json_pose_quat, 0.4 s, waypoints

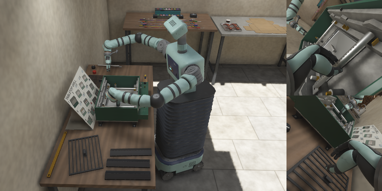R 500 -425 131, 0 0 -100, 34 94 0, 27, tips 12 20 105, 17 59 105, 3 60 105. L 548 58 103, -1 1 -100, 34 94 1, 13, tips 13 -25 105, 18 -50 106, 4 -51 105. Base. Camera 825 1362 1176, -27 -76 -59, -94 33 1
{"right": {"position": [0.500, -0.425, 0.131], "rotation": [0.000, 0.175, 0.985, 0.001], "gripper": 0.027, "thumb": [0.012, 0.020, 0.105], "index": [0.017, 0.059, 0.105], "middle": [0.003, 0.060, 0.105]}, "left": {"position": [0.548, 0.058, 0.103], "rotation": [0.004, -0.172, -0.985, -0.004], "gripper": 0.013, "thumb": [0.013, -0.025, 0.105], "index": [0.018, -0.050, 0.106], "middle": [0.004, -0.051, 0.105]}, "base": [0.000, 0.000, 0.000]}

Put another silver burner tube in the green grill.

{"right": {"position": [0.499, -0.425, 0.131], "thumb": [0.012, 0.019, 0.105], "index": [0.017, 0.058, 0.105]}, "left": {"position": [0.548, 0.059, 0.087], "rotation": [0.003, -0.172, -0.985, -0.004], "gripper": 0.000, "thumb": [0.015, -0.040, 0.100], "index": [0.017, -0.040, 0.102], "middle": [0.003, -0.047, 0.103]}}
